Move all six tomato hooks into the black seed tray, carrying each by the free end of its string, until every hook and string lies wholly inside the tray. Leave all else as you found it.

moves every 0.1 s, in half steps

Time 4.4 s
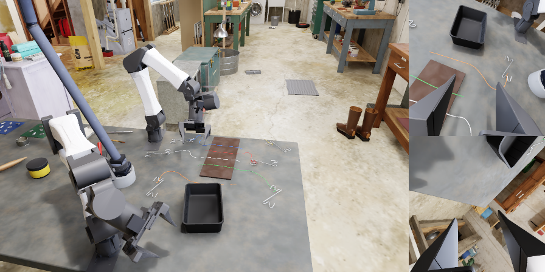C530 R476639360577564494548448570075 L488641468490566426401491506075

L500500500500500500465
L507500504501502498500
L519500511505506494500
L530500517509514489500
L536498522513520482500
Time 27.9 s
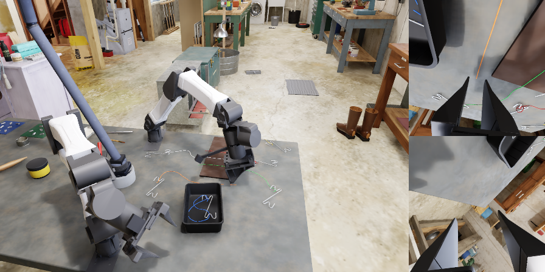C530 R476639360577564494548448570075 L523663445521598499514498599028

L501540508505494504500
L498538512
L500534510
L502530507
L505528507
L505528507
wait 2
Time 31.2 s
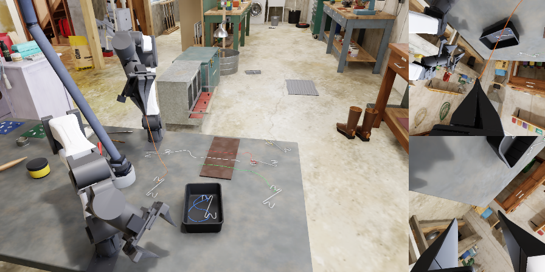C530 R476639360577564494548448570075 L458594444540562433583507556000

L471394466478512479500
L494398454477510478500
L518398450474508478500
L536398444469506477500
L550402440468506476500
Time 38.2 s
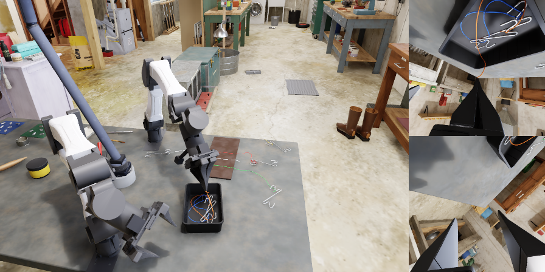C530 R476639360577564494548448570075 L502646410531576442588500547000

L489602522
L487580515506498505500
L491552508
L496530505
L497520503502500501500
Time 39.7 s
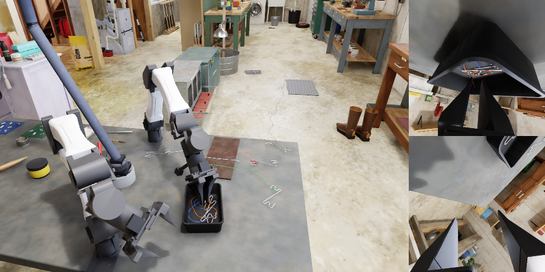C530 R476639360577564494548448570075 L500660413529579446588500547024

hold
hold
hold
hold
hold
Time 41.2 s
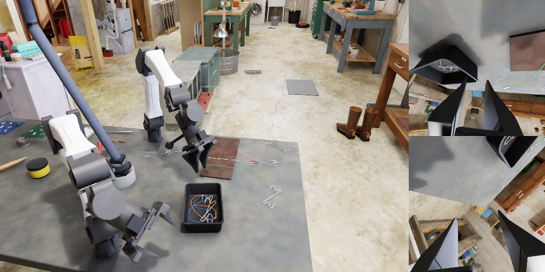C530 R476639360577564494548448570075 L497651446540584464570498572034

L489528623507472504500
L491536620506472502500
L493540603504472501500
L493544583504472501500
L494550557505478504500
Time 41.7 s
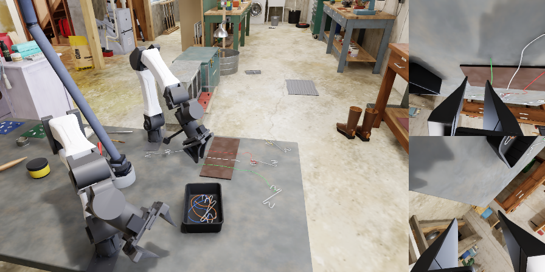C530 R476639360577564494548448570075 L495660472544587478553495585034

L496552539505482504500
L499546523504486501500
L498542512
L498534509502494501500
L498528509
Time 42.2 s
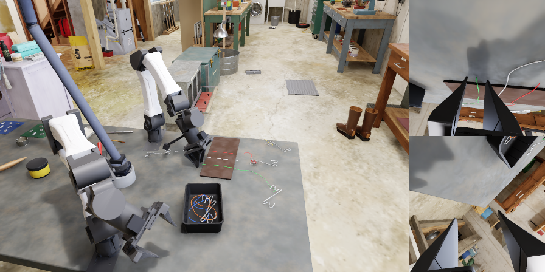C530 R476639360577564494548448570075 L494668477544588483546494589034

L496532507
L496538507
hold
hold
L510518498503498503500
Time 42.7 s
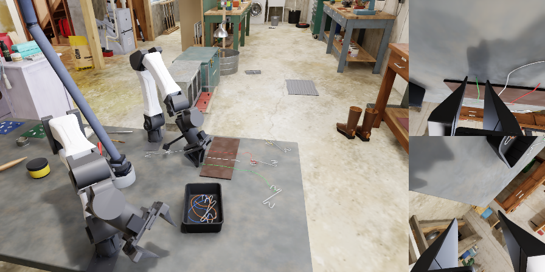C530 R476639360577564494548448570075 L494668476545588483546494589034

L520504491503498503482
L519512493
L515522497498498499472
L513524500
L509518502
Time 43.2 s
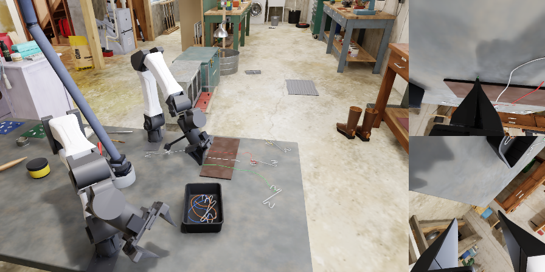C530 R476639360577564494548448570075 L495668476543589483546494589000

L519480495495500496500
L534438487492502494500
L555402481489504488500
L571386473486506486500
L576390475486508486500
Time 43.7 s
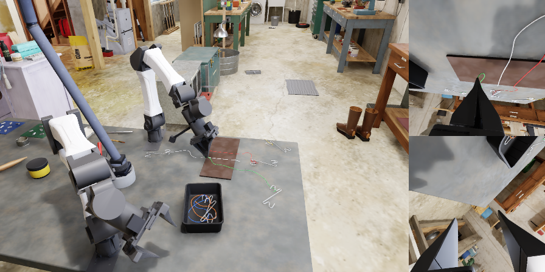C530 R476639360577564494548448570075 L503655473546586479548496588000

L574398476487508487500
L573408478489510488500
L576414477489510488500
L576416475486510489500
L571416471486510486500
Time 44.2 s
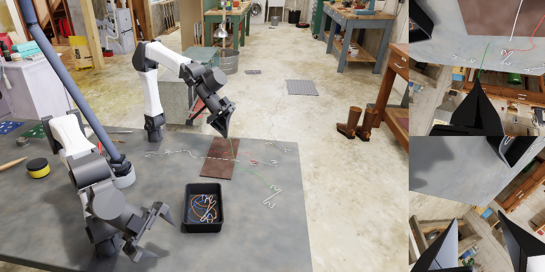C530 R476639360577564494548448570075 L521632467554577466553500585000

L568416468484510484500
L568412465483512483500
L565410463483512483500
L559406458483512480500
L550402453481512479500
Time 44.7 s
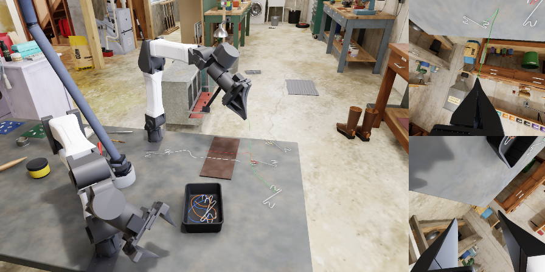C530 R476639360577564494548448570075 L537609457561561450561504580000

L542398449481512479500
L536390444478514476500
L526388441476514475500
L513392431475514477500
L501398420474516475500
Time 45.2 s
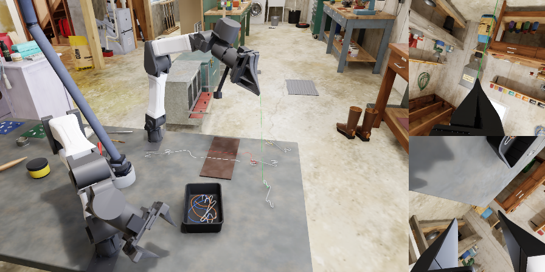C530 R476639360577564494548448570075 L544583445565539435569506573000

L482410412474516475500
L465418411474514475500
L448424415475512477500
L438424425477512478500
L431410443475512477500
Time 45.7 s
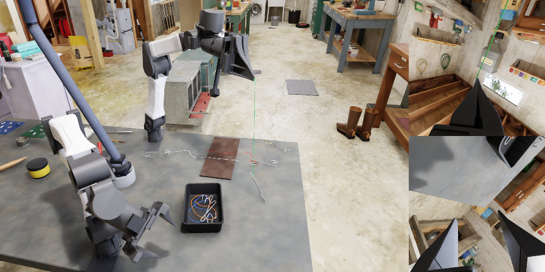C530 R476639360577564494548448570075 L535565425562513422578506563000

L428394458474512475500
L431390474475512477500
L433398483478514479500
L434418492484512482500
L429438495487510484500
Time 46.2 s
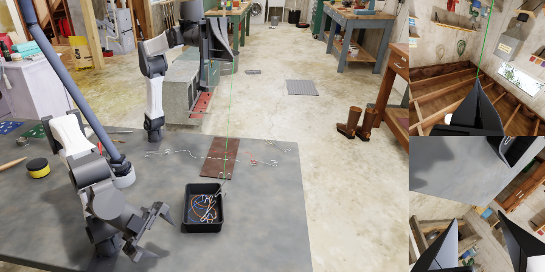C530 R476639360577564494548448570075 L521550416553495416585504553000

L417450493490510487500
L408462489492508488500
L412474481495506491500
L424488476497504495500
L453494484
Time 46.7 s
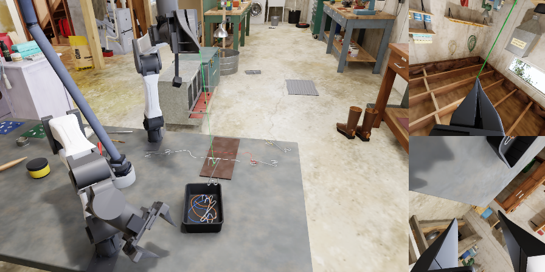C530 R476639360577564494548448570075 L502544412546488412588501547000

L478494495
hold
hold
hold
hold
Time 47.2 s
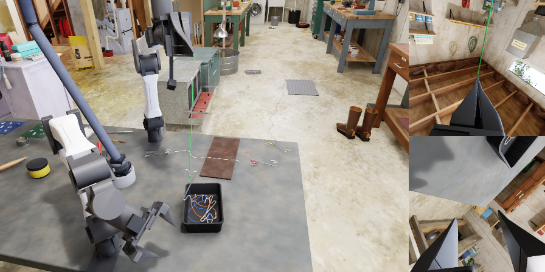C530 R476639360577564494548448570075 L500545410546489412588501547000

hold
hold
hold
hold
hold
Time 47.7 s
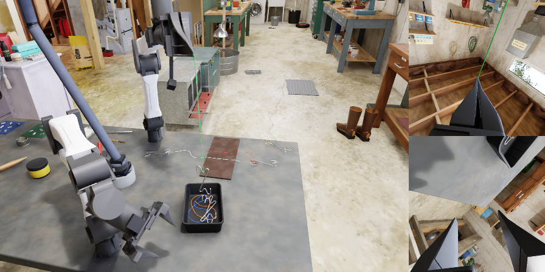C530 R476639360577564494548448570075 L500545410546489412588501547000

hold
hold
hold
hold
L492486506497500495500
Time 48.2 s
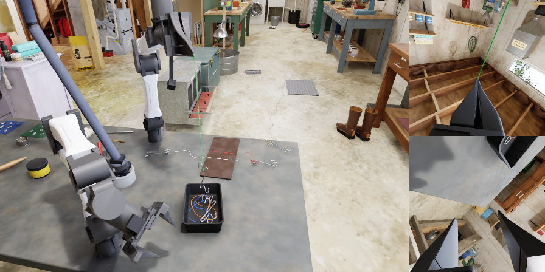C530 R476639360577564494548448570075 L500545410546489412588501547000

L489486504
L484486494495502496500
L477484486
L477486481
L483490480497500497500
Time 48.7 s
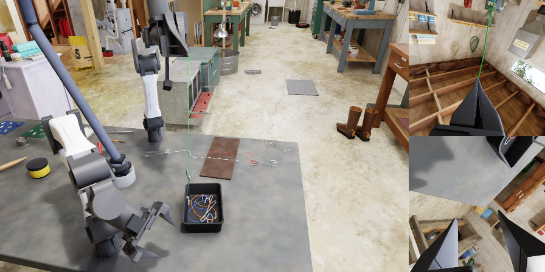C530 R476639360577564494548448570075 L496545408545488412589500545000

L500502490501500498500
L516512506503500500500
L526512519
L534510531500500500500
L525498529
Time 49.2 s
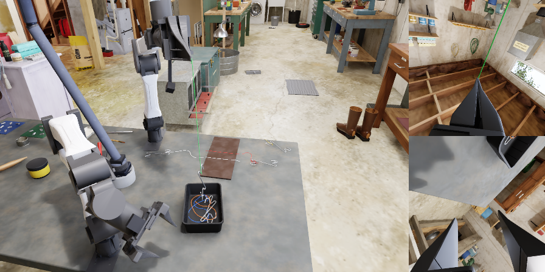C530 R476639360577564494548448570075 L500548410545491411589500545000

hold
hold
hold
hold
hold
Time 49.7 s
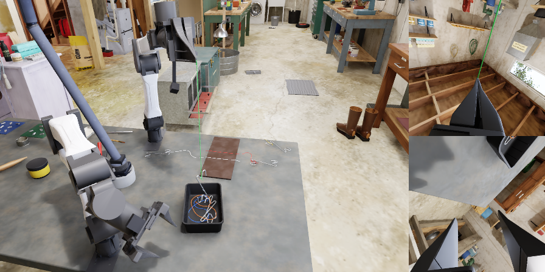C530 R476639360577564494548448570075 L501548411545491411589500546000

hold
hold
hold
hold
hold
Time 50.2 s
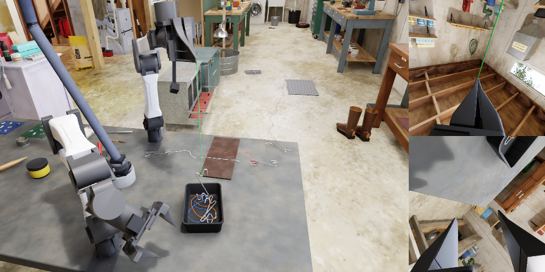C530 R476639360577564494548448570075 L501548411545491411589500546000

hold
hold
hold
L491480526
L488480539
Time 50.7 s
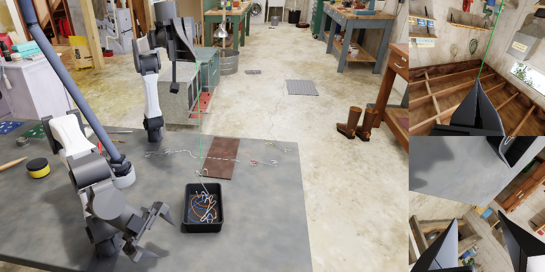C530 R476639360577564494548448570075 L501548412545491411589500545000

L490482541496498499500
L491484529
L494492516496496499500
L495498509497496500500
L498498514
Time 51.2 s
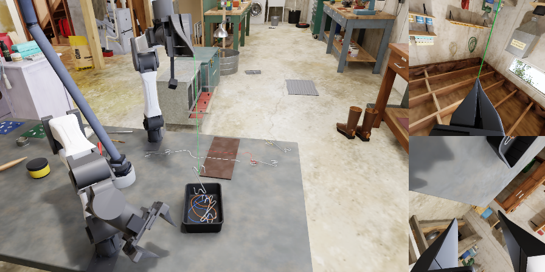C530 R476639360577564494548448570075 L500547417547490412588500547000

L494494526497496500500
L490498541502498501500
L486502548503500503500
L488518539506500505500
L495538525509500505500
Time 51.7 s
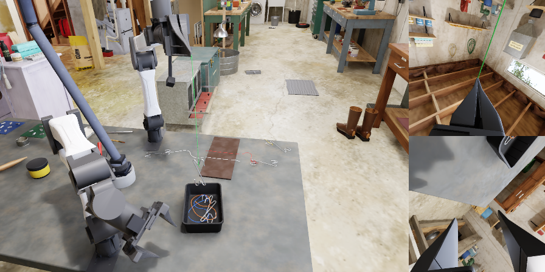C530 R476639360577564494548448570075 L498549424547493412588499548000

L496556505514500509500
L495566488517502511500
L489564457515502510500
L490564427515502510500
L493576424517502511500
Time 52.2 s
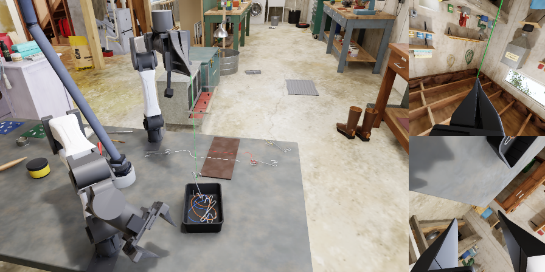C530 R476639360577564494548448570075 L496562417546506412589499547000

L501578446518502513500
L506588474521502512500
L510596488523502514500
L511600493524502515500
L514604499524500515500
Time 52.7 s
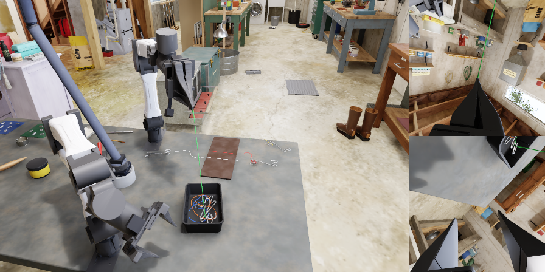C530 R476639360577564494548448570075 L497581410544523413589499545000

L516608503526498516500
L512610507527498517500
L502604523526496516500
L492600538526496516500
L491614539529496519500
